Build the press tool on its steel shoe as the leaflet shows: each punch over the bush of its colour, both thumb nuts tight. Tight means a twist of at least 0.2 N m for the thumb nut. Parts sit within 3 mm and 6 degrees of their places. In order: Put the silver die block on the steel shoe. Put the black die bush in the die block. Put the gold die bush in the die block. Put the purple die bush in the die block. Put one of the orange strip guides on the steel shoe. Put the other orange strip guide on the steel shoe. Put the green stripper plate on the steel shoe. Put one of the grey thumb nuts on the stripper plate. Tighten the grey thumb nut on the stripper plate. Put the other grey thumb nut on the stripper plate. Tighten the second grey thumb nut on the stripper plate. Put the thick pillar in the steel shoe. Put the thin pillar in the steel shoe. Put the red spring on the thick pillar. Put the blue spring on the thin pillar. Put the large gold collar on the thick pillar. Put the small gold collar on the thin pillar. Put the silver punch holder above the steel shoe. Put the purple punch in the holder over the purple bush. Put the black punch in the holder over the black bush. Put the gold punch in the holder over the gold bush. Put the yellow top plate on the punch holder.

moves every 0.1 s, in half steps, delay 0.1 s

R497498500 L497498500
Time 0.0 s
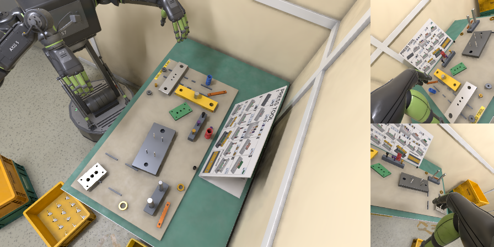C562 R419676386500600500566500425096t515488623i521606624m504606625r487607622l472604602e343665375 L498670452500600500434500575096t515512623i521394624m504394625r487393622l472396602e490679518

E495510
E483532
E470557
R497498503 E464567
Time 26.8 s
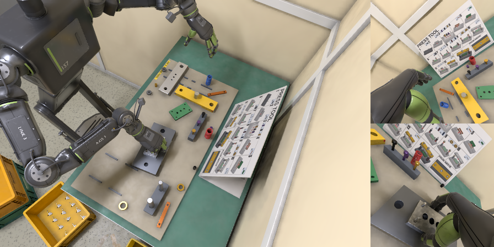C562 R486730346499600500594501466051t515513625i525579625m507579626r490543556l478542551e406682301 L527671429500600500410500544096t515512623i521394624m504394625r487393622l472396602e487666499

R498496501
hold
Rt505546484
R498500501t503536491i498482497m499482495
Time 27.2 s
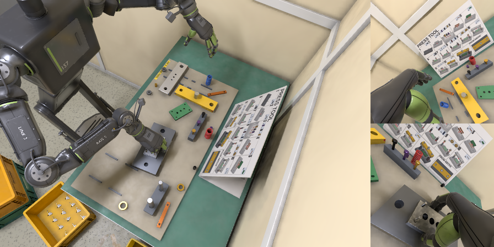C562 R486731346499600500594501466051t515513625i525579625m506579626r490543556l478542551e406682301 L527670429500600500410500544096t515512623i521394624m504394625r487393622l472396602e487666499

Rt501513499i499494500m500494499
Rt500499500i500501500m500501500
Rt500497500i500503500m500503500
Rt500496500i501505500m500505500
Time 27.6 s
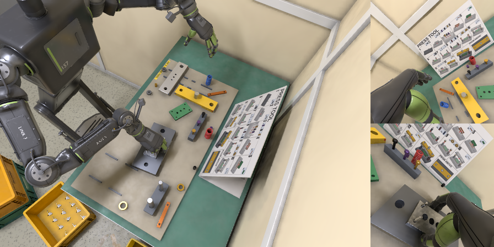C562 R486731346499600500594501466055t514510625i525581626m506581626r490543556l478542551e406682302 L527671429500600500410500544096t515512623i521394624m504394625r487393622l472396602e487666499

Rt501488499i500513499m500512499r500498504l500498504
Rt501492499i499508499m500508499r500499504l500499503
Rt500497500i499503500m500503500r500498507l501498505
Rt500502500i499498500l500500503
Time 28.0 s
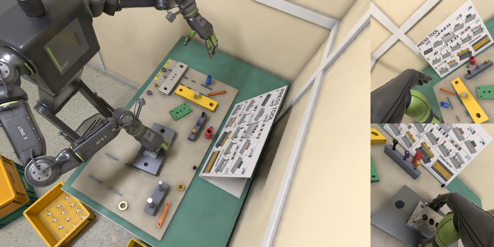C562 R486731346499600501594501466075t515501624i524591625m506591625r490541560l478541554e406682302 L527671429500600500410500544096t515512623i521394624m504394625r487393622l472396602e487666499

Rt500503500r500499505l500500503
R496498500t500502500r500500502l500500502
Rr500500502e501494497
Rl500500501
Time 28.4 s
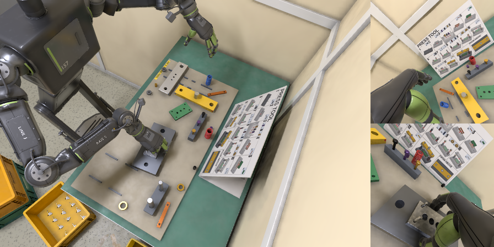C562 R486731346499600501594501466071t515504624i524589625m506590626r490540565l478540558e406682302 L527671429500600500410500544096t515512623i521394624m504394625r487393622l472396602e487666499

Rl500500501
R497494499l501499502
R499476498l501499501
R499454498
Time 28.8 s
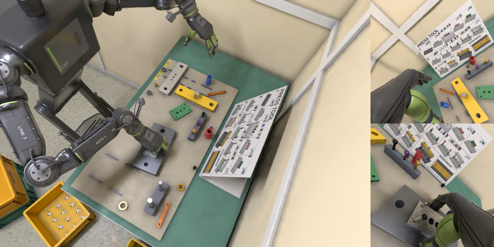C562 R486730346499600501594501466070t515504624i524589625m506590626r490540566l479539559e406681301 L527671429500600500410500544096t515512623i521394624m504394625r487393622l472396602e487666499

R499444498499502498500
R500444500
R505446497500502500500
R506452495500504500500
